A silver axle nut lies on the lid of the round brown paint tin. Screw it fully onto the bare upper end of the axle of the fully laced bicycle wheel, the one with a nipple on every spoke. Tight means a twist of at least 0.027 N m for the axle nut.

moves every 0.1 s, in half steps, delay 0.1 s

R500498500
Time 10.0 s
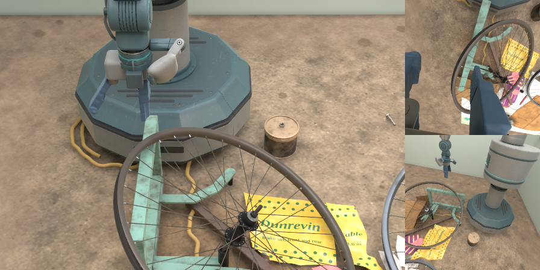C544 R462721497500600501600500498090e463562514

R500502500
R501512502e500516500
R501518502e500524500
R501514502
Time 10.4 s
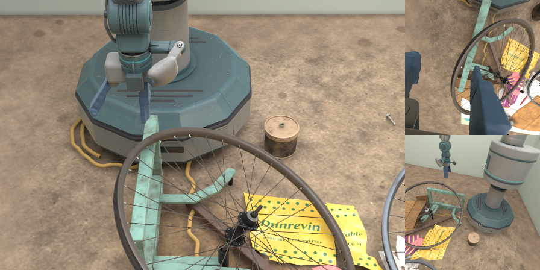C544 R462724498500600501600500498090e463565514

hold
hold
hold
hold
R516506504500502500500
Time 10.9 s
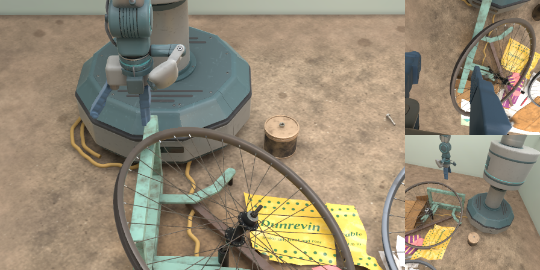C544 R462724497500600501600500498090e463566514

R538516511498506501493
R563528519498510501500
R579534527498512499489
R590540535496512499500
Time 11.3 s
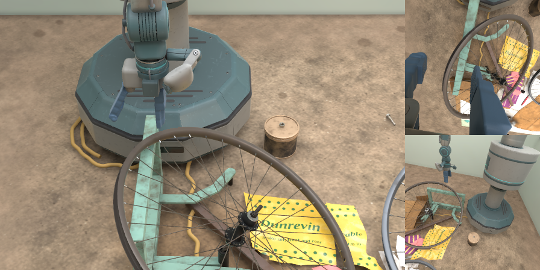C544 R474730501500600500600500491077e473571513

R592542542496514499495
R591542549498516499500
R588542553497516497494
R585542558497514497500
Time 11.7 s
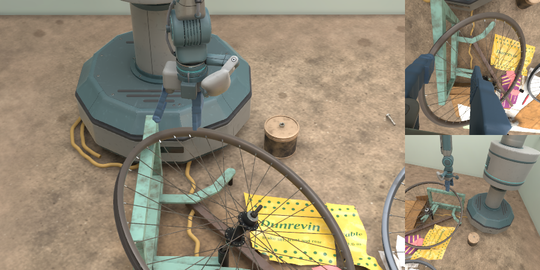C544 R494740511500600498598500480066e493580515

R581542564497514497495
R576540569498516494500
R571540574498516494494
R566540580498516494500
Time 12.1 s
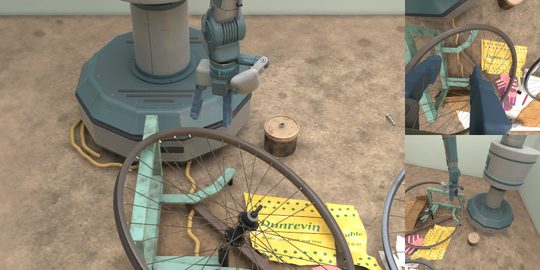C544 R511749525501600496595497469055e513590522

R561540585498516494493
R554540589500516494500
R551540592502516493494
R549542593502516493500
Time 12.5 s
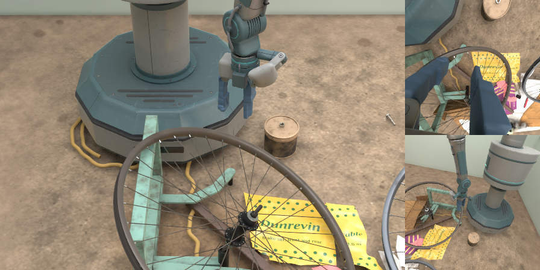C544 R523758544504600495590494457042e531600535

R548544591500514494495
R551550584500510494500
R555556577501508496495
R560560571
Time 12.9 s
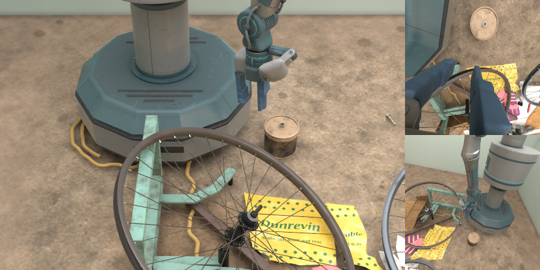C544 R534770562506600495586492449032e546613554

R561560569501502498496
R559558567
R553554563
R540542552
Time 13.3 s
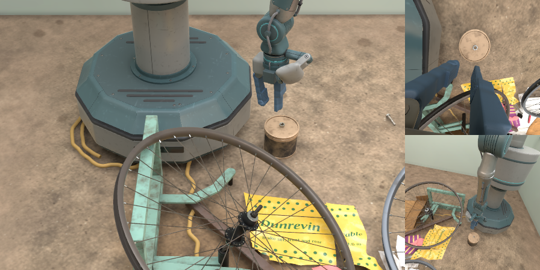C544 R547783576506600494585492448028e553625575

R526526537
R513512517
R503502505501498498500
hold
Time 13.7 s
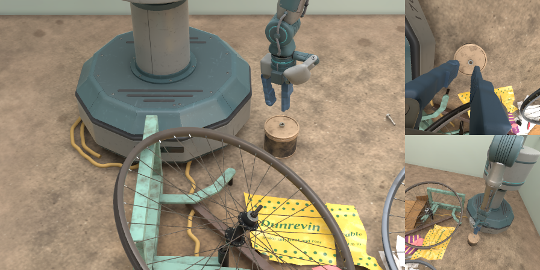C544 R550787581507600495585491449028e554628581

hold
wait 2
R500496500
hold
R500496500
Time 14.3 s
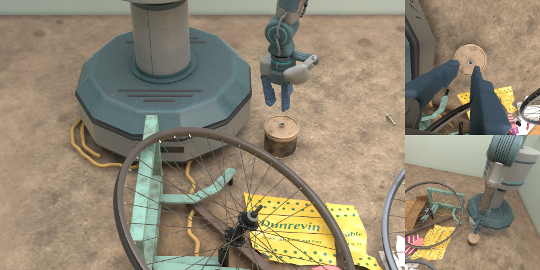C544 R550787581507600495585491449028e554628581

hold
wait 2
R501516498
R503534497
R503546495
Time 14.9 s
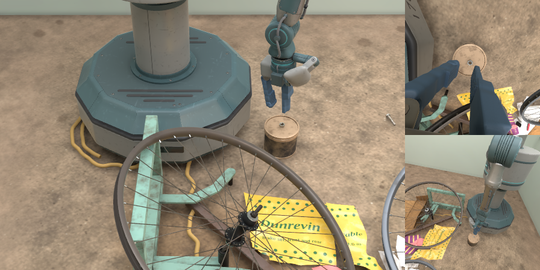C544 R551791580507600495585491449028e553632581

R505550495
R503544497
R500530500
R500514500
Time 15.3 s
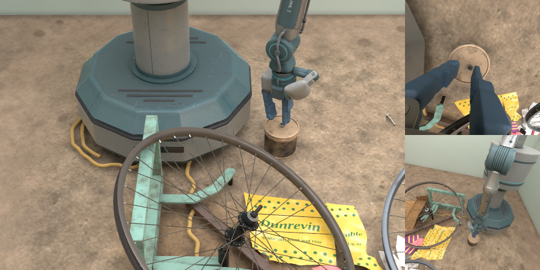C544 R551800579507600495585492449028e548641582

hold
hold
hold
R498498501500498500500
R498500501
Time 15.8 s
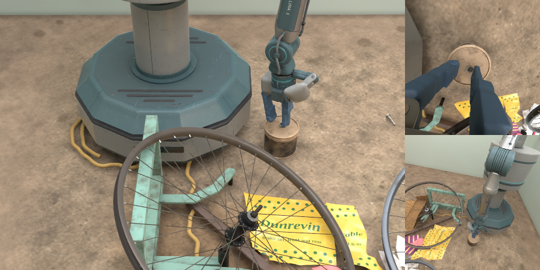C544 R551801579507600495585491449028e548642582

hold
R500500500
R500500500
R498500501
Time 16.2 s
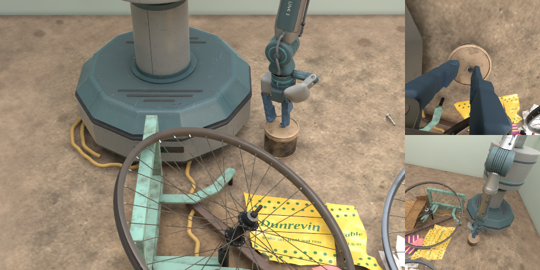C544 R551802579507600495586491449028e547642582

hold
R500500500
hold
hold
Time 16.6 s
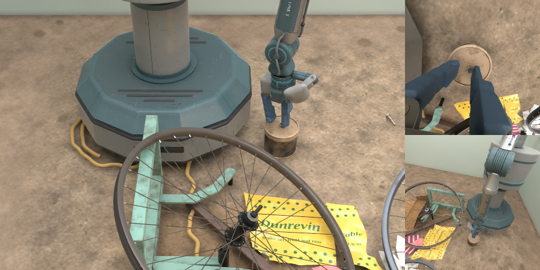C544 R551802579507600495586492449028e547643582

R500498500
R500500500
hold
R500498500
hold
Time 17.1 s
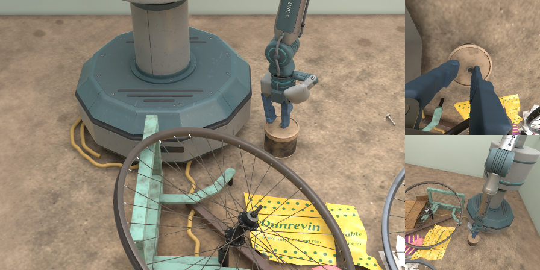C544 R551802579507600495586491449028e547643582

hold
hold
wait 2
R501498502
R501500502499498498500
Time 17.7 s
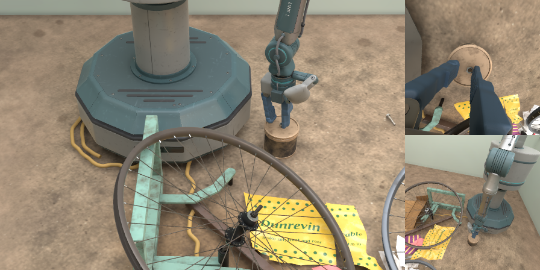C544 R551802579507600495586491449028e547643582

hold
R500500500
R502500499
R504500499
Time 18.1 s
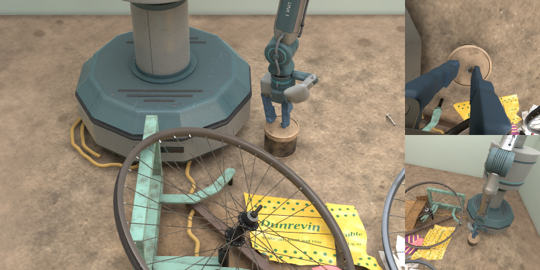C544 R551802579508600495586491450028e547643582

hold
R502500499
R502502499
R502502499
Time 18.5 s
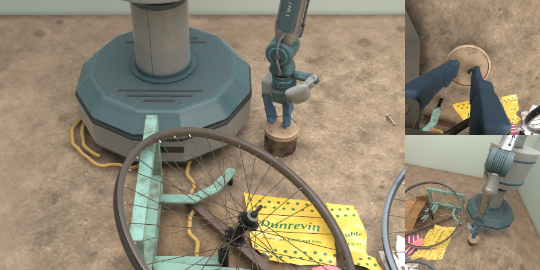C544 R552802579508600495586491450028e547643582

R502502499
hold
hold
R500498500
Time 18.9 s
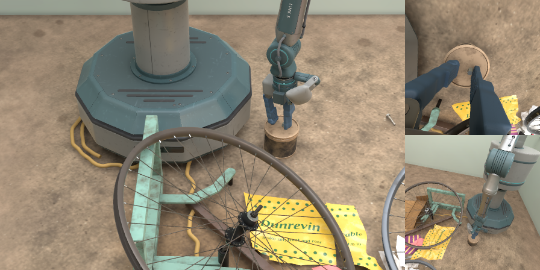C544 R553803579508600495586491450028e547644582

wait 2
R500500500499500496488
R500502500496500493487
R500502500496500493500
R501502502496500493500
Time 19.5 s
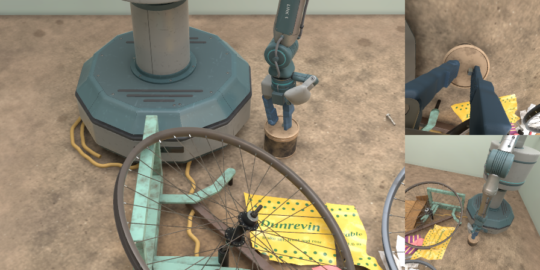C544 R553804579512599494586487450016e546645583

hold
R498498501
hold
R498498501499500498485
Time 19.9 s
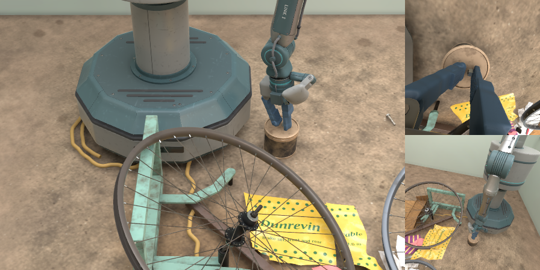C544 R553804579513599493585485450015e546645583

hold
R500498500
hold
hold
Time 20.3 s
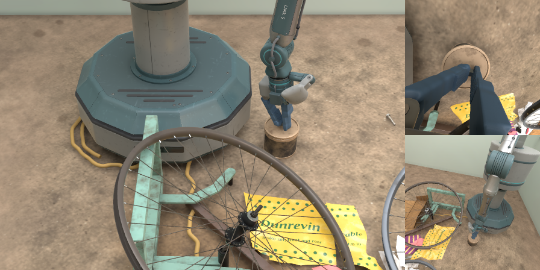C544 R553804579514599492585484450007e546645583

hold
hold
hold
R499480498500502500500
R497458497501504502500
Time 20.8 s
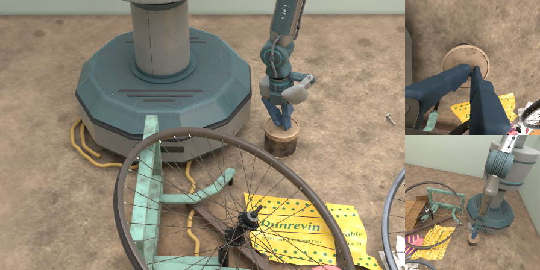C544 R553803579514599492585484450007e547644583

R494430493501508502500
R487412491501510502500
R477404477501508502500
R466408463501508502500
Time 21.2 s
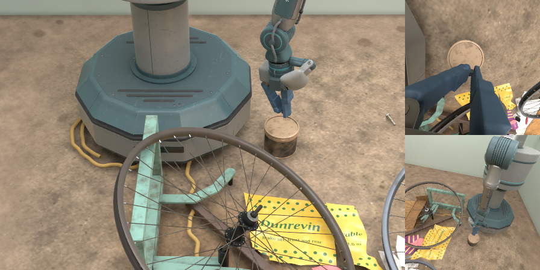C544 R550785576513599492582485445007e553627577

R453422446500506500500
R442436435498504499500
R433450426497502497500
R427460426497502495500
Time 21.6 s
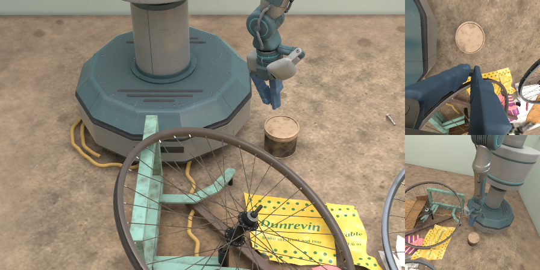C544 R538771563514599491580483443007e547615557

R422464429497502495500
R419460434495502495500
R415458442495502495500
R410456449495502495500
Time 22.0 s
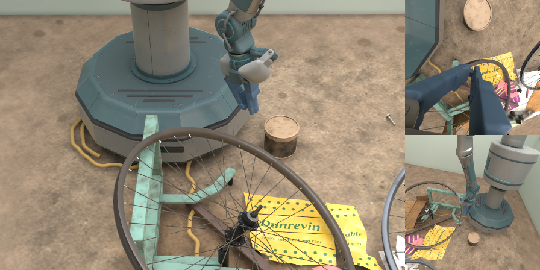C544 R521763549519598489579478442007e527610534

R408454458494504493500
R408452464494504491500
R408448472494506491500
R408444479492506492500
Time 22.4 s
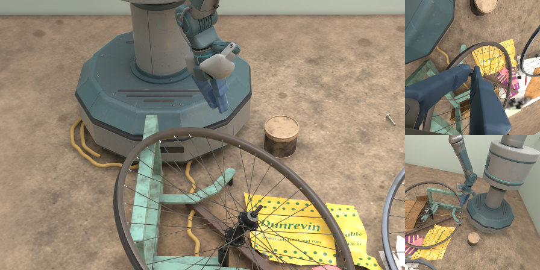C544 R501752542525596484575471441007e498604517

R407444483489506490500
R407450485486508487500
R408478479483508482500
R408512472481506476500
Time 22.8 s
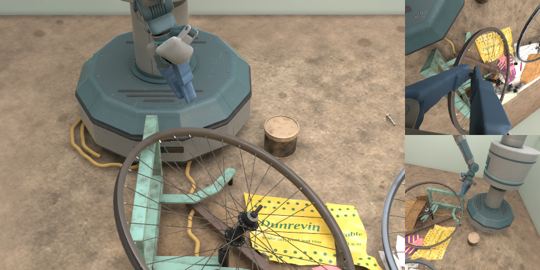C544 R482743537533591473569458441007e458601511

R415540475481504476500
R427550480482502480500
R444544490484500488500
R460530496488500493500
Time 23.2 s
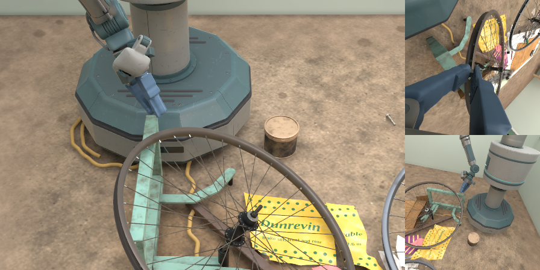C544 R466753533546580462560440447007e419615524

R479514499
hold
hold
hold
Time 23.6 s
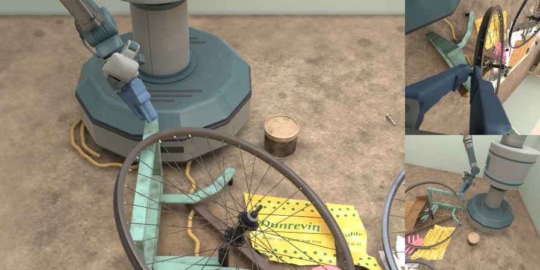C544 R464755533547579459559438448007e414617527

R504506501
R506514500
R507518502
R507516502
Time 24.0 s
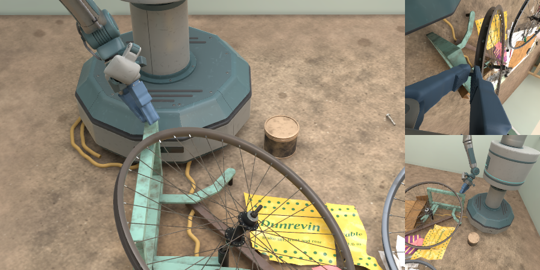C544 R465758533547579460559438448007e416620527

R505510503
hold
hold
R500498500
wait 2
R500500500
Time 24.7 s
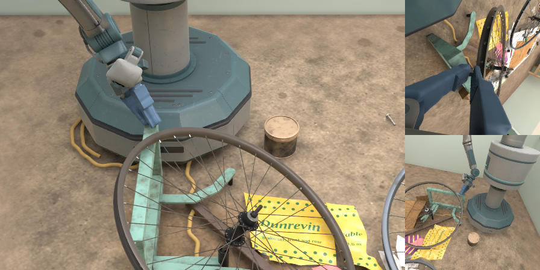C544 R465759533547579459559438448007e417621527

hold
R501500502
R501500502
R500500500
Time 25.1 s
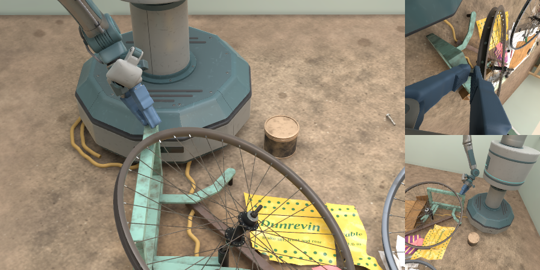C544 R465760533547579459559438448007e417622527

R500500500
hold
R500500500
R500498500
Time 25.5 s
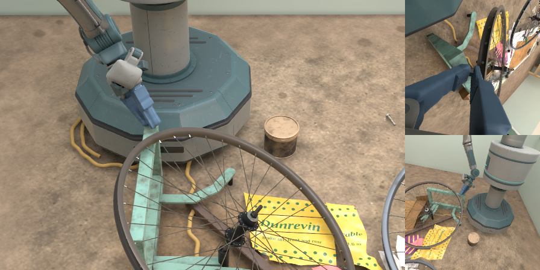C544 R465760533547579460559438448007e417622527

hold
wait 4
R501496502500500500510
R499494502500500500506
R497492505
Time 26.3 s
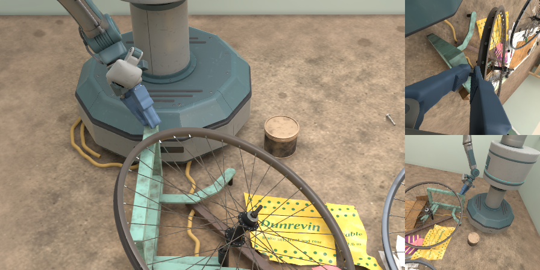C544 R465759533547579460559438448008e416622528

R495492505
R494496508
R493496506
R494496508
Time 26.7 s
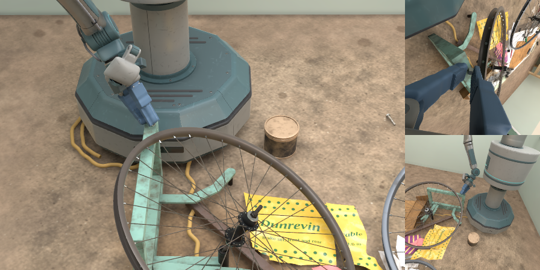C544 R464759535547579460559438448013e414621529

R493494506
R495492505
R497486503501500502505
R497478503
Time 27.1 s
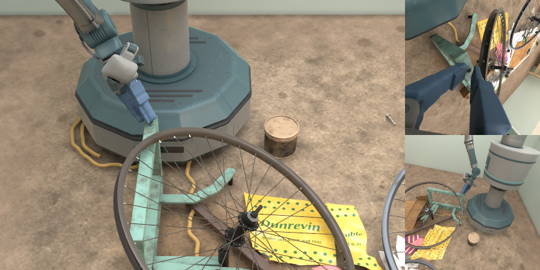C544 R462757536546579460559438448013e412620530

R497472503
R499480504
hold
hold
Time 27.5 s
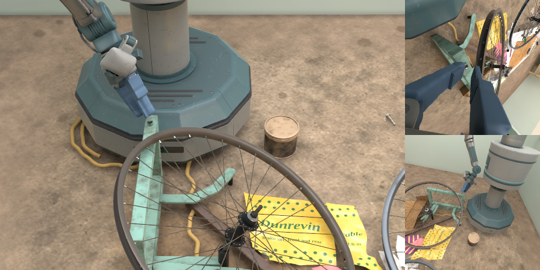C544 R462753536546579460559439448018e410616529

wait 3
R501498498496496499500
R504496493492490500500
R506496490486484502500
R507496488482478503500
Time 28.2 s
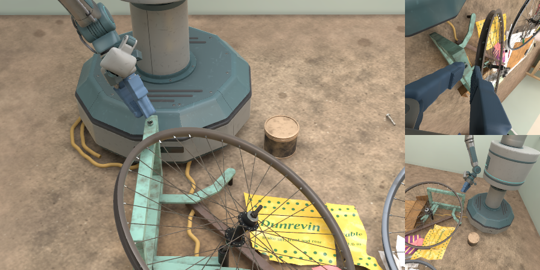C544 R462753535548577459562437454018e410617530

R507494486478474502500
R509492485476472502500
R509494487476472502500
R508494490478474504500
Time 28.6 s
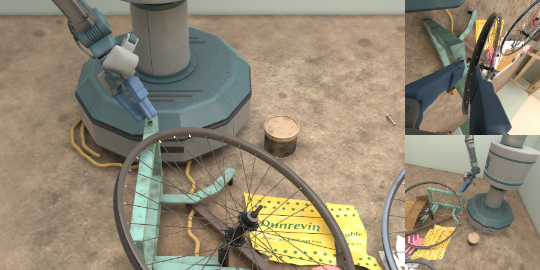C544 R464752532555571457570432478018e408619532

R506494492478474504500
R507494494476474502503
R507494494476474502500
R507492494476474502500
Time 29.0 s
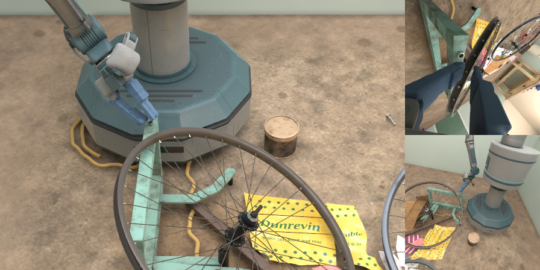C544 R465752530562565456573432504018e406621534

R505492497476474504500
R504494499474474505500
R504494501474474503500
R504494501476474502500
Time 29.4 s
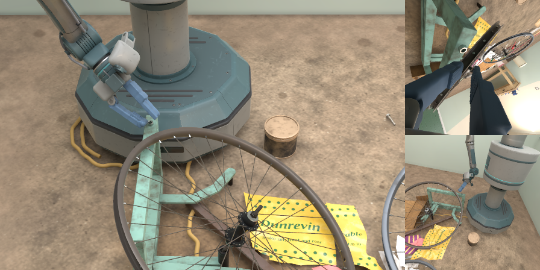C544 R466751529569559458572438531021e405622536

R503494503476474504500
R503494503474476505500
R502494506474476503500
R502494508476474502500
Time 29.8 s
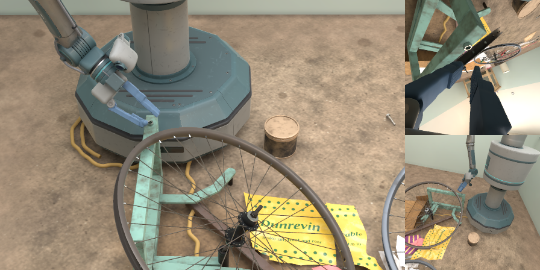C544 R467750530575553461565448555021e403624538

R500494508476474504500
R501496510474476505503
R499496511474476503500
R497498513474476503500
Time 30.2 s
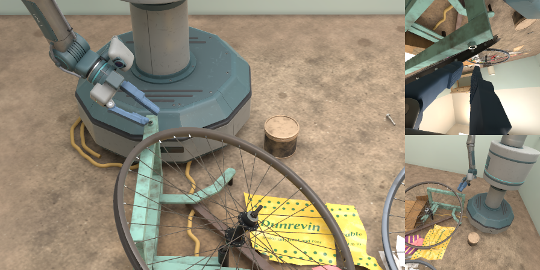C544 R467749532581548466554462575021e402626539

R497498513474476505500
R498498515476474504500
R496498516476474502500
R494498516474476503500
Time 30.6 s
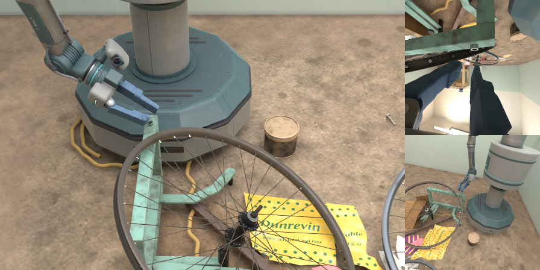C544 R466749534586544473539479590024e401627541

R492498519476478502500
R494500518478478502500
R495500514482482503500
R496500509488488501500
